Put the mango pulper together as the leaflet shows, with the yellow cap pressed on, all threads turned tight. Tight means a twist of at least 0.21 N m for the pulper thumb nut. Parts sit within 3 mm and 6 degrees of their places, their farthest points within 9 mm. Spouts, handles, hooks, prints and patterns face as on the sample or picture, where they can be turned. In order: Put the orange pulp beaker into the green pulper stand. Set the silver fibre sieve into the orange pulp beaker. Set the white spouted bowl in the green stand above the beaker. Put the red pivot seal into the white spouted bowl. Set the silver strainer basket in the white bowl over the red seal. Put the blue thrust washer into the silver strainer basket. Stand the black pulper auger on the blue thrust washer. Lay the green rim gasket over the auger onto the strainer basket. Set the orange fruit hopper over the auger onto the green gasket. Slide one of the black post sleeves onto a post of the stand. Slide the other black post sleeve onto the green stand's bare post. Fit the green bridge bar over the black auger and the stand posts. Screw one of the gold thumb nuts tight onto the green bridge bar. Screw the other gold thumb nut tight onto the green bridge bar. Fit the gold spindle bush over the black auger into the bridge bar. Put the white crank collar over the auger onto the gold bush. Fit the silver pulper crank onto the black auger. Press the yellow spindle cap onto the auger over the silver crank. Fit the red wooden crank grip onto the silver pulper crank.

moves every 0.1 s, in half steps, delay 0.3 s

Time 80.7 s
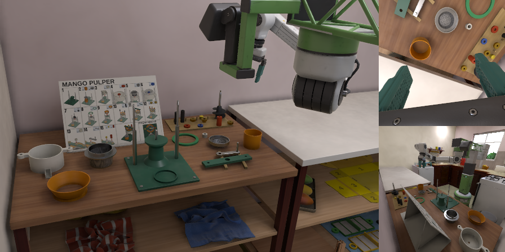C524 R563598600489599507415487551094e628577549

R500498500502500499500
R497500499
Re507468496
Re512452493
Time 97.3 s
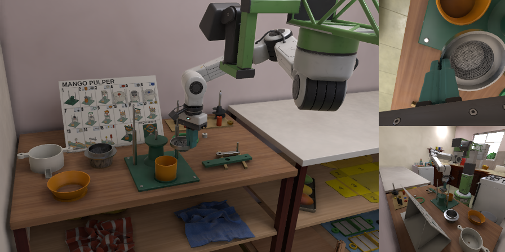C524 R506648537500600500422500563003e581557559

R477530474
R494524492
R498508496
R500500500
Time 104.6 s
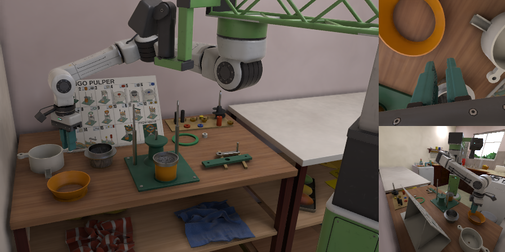C524 R399647526501600500416501554017e468564567

R448540530501520502500
R476542515501510502500
R493528504
R498510501
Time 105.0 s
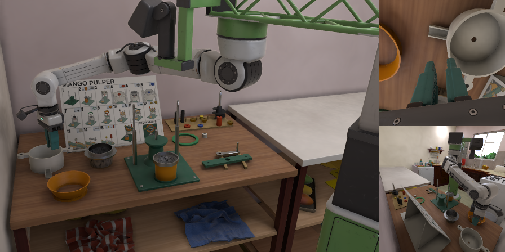C524 R382653536501600500431501572017e460573556

hold
hold
hold
hold
hold
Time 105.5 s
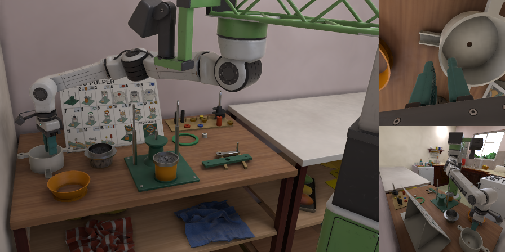C524 R380658537500600500433500574020e458577552

hold
R499498498
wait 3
R502516499500502500500
R501534497500506500500
R501542497
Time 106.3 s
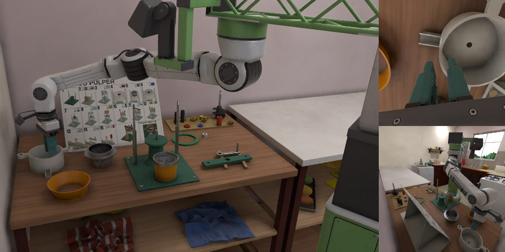C524 R380658537500600500433500574020e458577552

R502538499
R502528499
R500518500
R500508500
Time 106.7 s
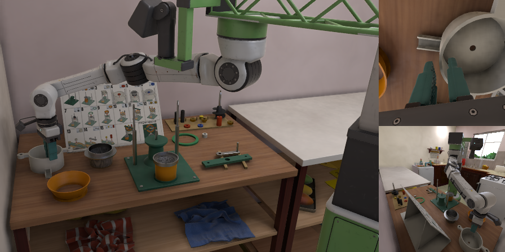C524 R380666537500600500435500576020e458582550

hold
hold
R500498500500500500480
hold
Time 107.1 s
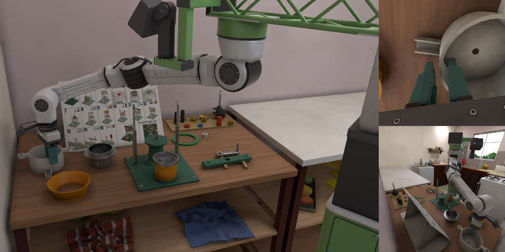C524 R380668537500600500435500576020e458584549

hold
R500500500
hold
hold
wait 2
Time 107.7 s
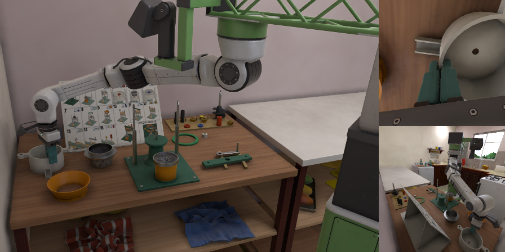C524 R380668537500600500435500576005e458584549

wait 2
R502474499
R503446501
R508414502
R519398501
R533388503
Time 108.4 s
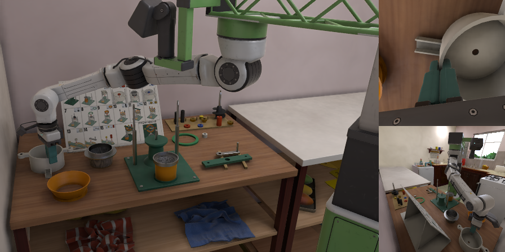C524 R380667537500600500435500576005e458583550

R548392501
R563400503
R574408503
R584416505
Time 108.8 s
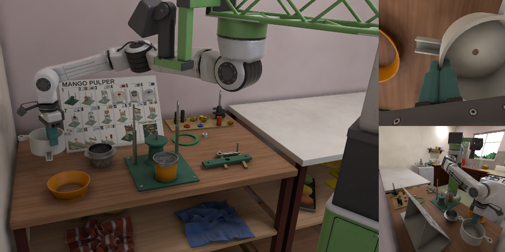C524 R384647537500600500435500576005e462569559

R589422505500498500500
R591426506
R594426506
R597430507499500498500
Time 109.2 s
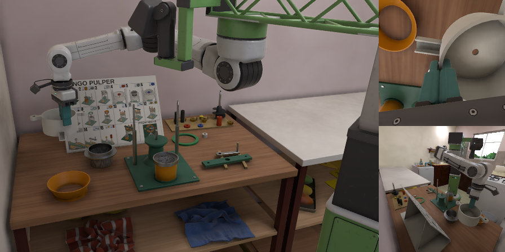C524 R399628538500600500435500576005e473554571

R600434508
R602442509e585462536
R605446510e590478538
R607452513e594500540
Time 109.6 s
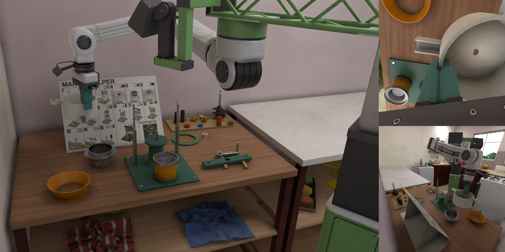C524 R418613539499600500434500575005e489542581

R610456516e595510538
R611464518499498498500
R611468518
R614476518
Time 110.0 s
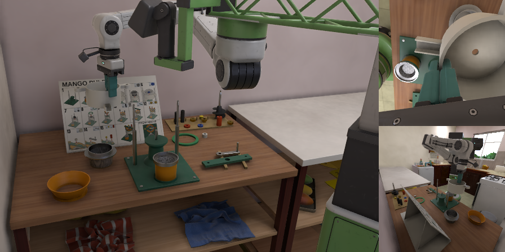C524 R440602541500600500434500575005e508536588

R614486518500500500500
R604512517
R587538515
R562562510
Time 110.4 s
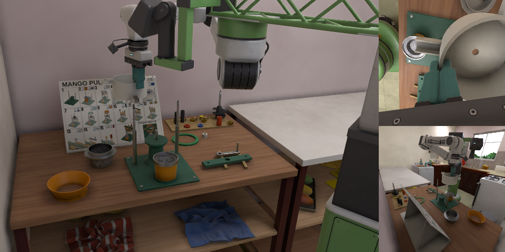C524 R463596545500600500433500574005e530536593

R537576505
R517572502
R507556501
R503528501
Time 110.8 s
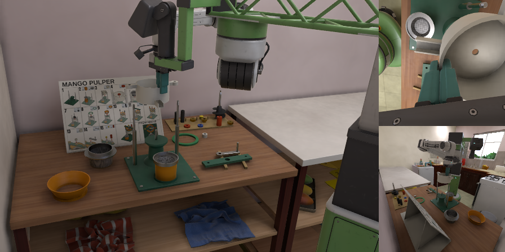C524 R481603548500600500433500574005e549541595

R500508500
hold
hold
R500502500
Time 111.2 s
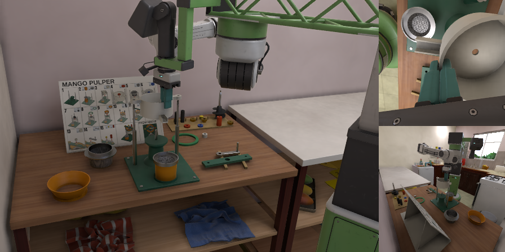C524 R484615548500600500433501574005e550548596

R497506499503500501500
R497510499
R500510500
hold
hold
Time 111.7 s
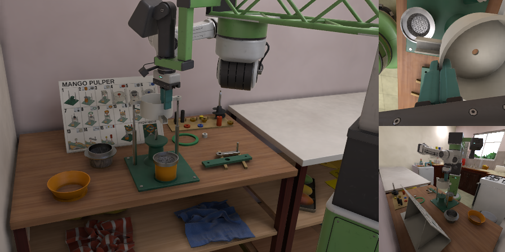C524 R483616548500600500433500575005e550548597

hold
R501496497
R501490497
R500490500
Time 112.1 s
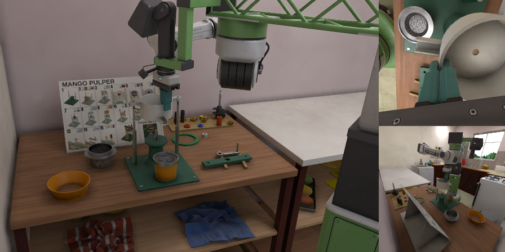C524 R483616548501600502433499575005e548548597

R500494500
hold
hold
R500502500
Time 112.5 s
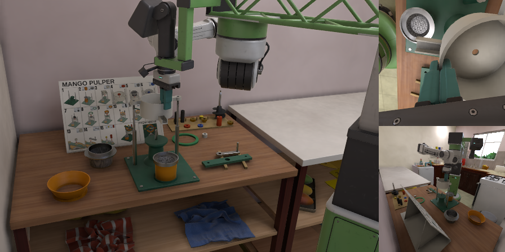C524 R483615548500600500433500575005e550548597

R500506500
R500508500498498501500
R500506500
R500506500
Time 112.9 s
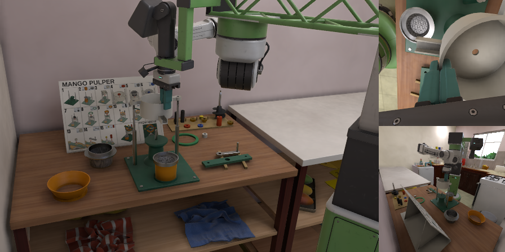C524 R483616548500600501433500574005e549548597

R500506500498500501500
hold
hold
hold
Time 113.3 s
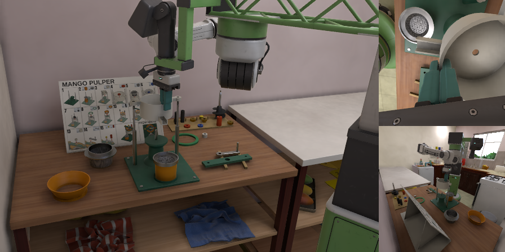C524 R483616548500600501433499574005e549548597

R499496498
R499490498
R502490499
hold
hold
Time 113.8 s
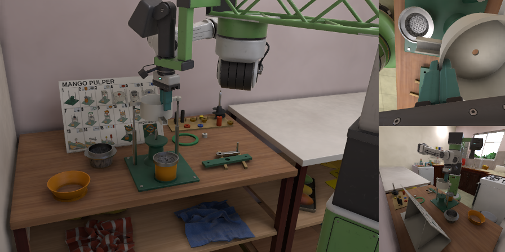C524 R483616548500600501433499574005e549548597

hold
R500502500
R500506500
R500508500
R500506500
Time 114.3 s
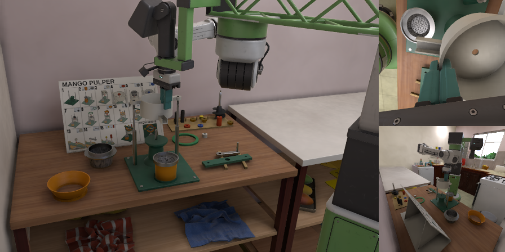C524 R484615548500600500433500574005e550548597

R500506500
hold
hold
hold
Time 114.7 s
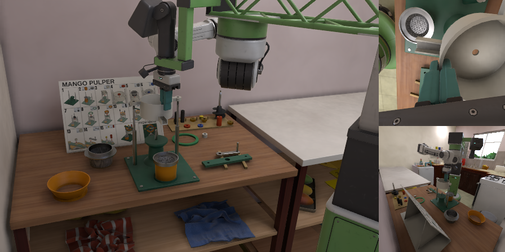C524 R483616548500600501433499575005e549548597

R499496498
R499490498
hold
R500494500
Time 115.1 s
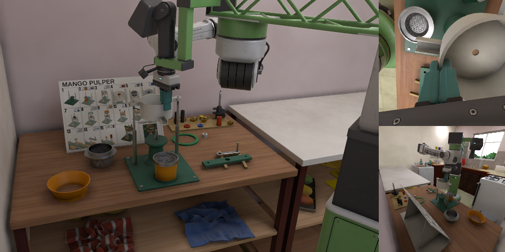C524 R483616548500600501433499574005e549548597

hold
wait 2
R500502500
R500506500
R500508500
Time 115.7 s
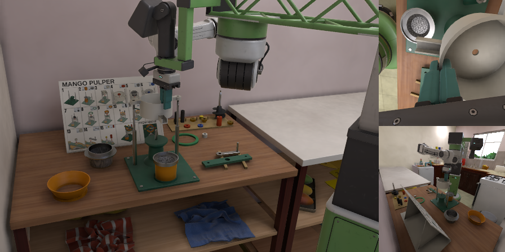C524 R483615548500600500433500574005e550548597

R500508500
hold
hold
hold
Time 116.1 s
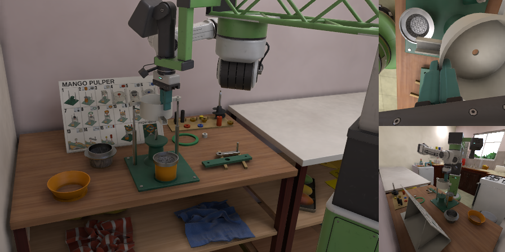C524 R483616548500600501433499574005e549548597

R499496498
R501490497
R502490499
hold
R500498500
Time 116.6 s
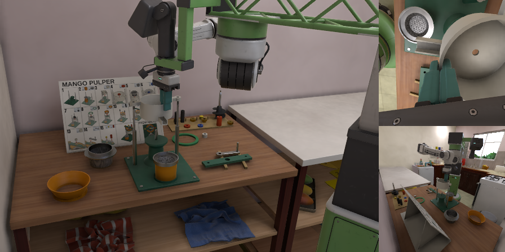C524 R483616548500600501433500574005e549548597

hold
hold
R500502500
R502504499
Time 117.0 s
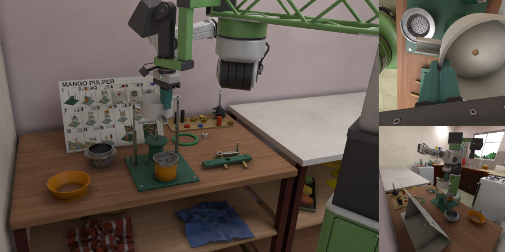C524 R483615548500600500433500574005e550548597

R502508499
R500508500
hold
R500504500499498498500
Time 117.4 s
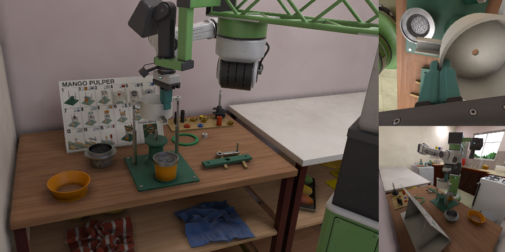C524 R484616548500600500433500574005e550548597

hold
hold
R500494500
R501488502
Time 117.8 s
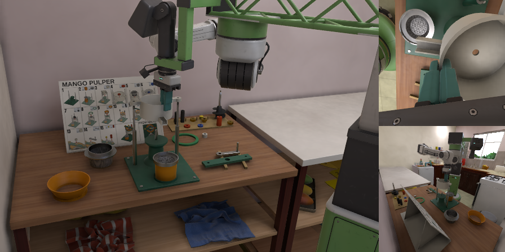C524 R483617548498600500433499574005e551549597

hold
R500494500
hold
hold
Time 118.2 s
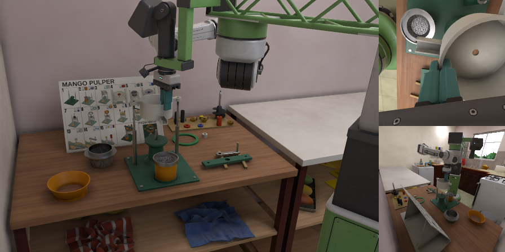C524 R483616548499600499433500574005e551549597

hold
R501502502
R501506502500502500500
R500508500
R500506500
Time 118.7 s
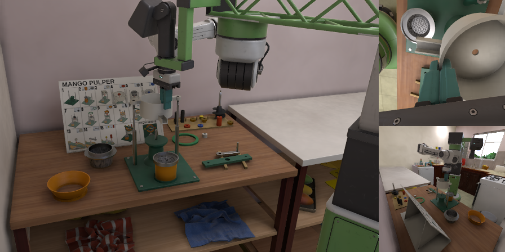C524 R483615548499600500433500574005e550548597

R500506500
hold
hold
R499496498
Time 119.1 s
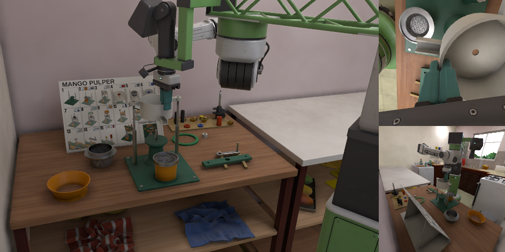C524 R484616548500600501433500575005e550548597

R499490498
R499490498
hold
hold
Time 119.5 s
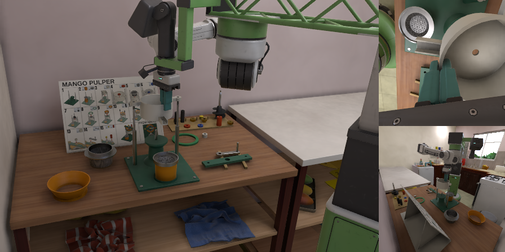C524 R483616548500600500433500574005e550548597

hold
R499502498
R499506498
R499508498
R500506500
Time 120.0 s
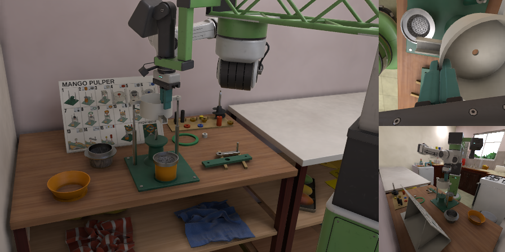C524 R483615548499600499433500574005e550548597

R500506500
hold
hold
R502498499
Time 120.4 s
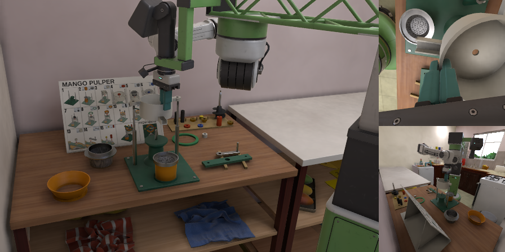C524 R483616548499600500433499575005e550548597

R502492499
R502490499
R500494500
hold
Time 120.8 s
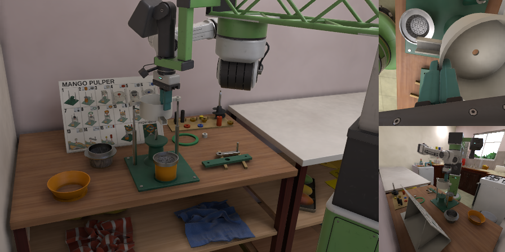C524 R483616548499600500433500574005e550548597

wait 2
R502502499
R503506501
R503508501
R500506500
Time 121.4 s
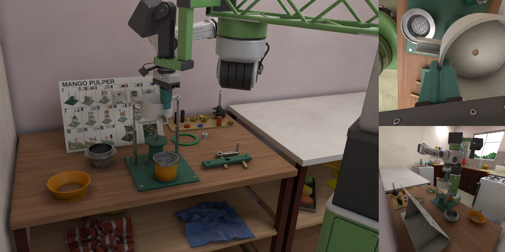C524 R483615548500600499433500574005e550548597

R500506500
hold
hold
hold
